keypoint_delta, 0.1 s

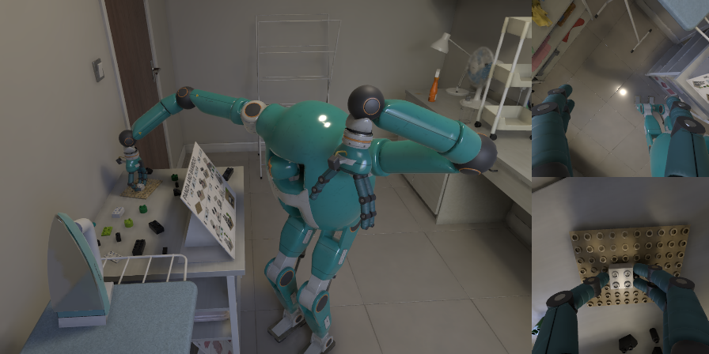R -579 841 1413, 0 100 4, 23 -4 97, 32, tips 0 -24 144, 12 26 146, -12 26 146. L 161 466 681, -16 97 -15, -68 0 73, 126, tips 0 75 145, 12 -74 147, -12 -74 147. Base. Camera 1618, 0 49 87, 100 1 0

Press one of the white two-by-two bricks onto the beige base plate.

R500495500499500496501500504t500500500i500500500m500500500 L500500500 B500500500
